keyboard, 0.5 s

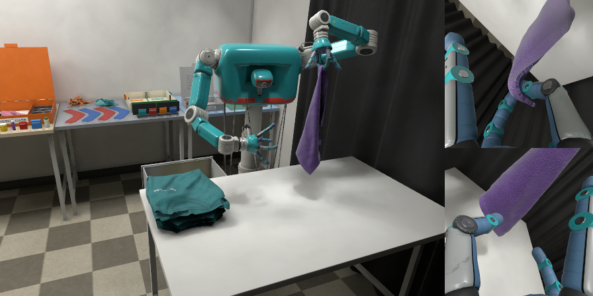R 242 545 1366, 98 3 19, 19 0 -98, 56, tips 0 -35 123, 90 0 114, 0 35 123, -96 0 108. L 443 217 1434, 9 89 -45, -33 45 83, 1, tips 0 7 121, 83 0 119, 0 -7 121, -85 0 117. Base. Camera 1615, 1 39 92, 100 -3 0

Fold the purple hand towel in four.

L> x1
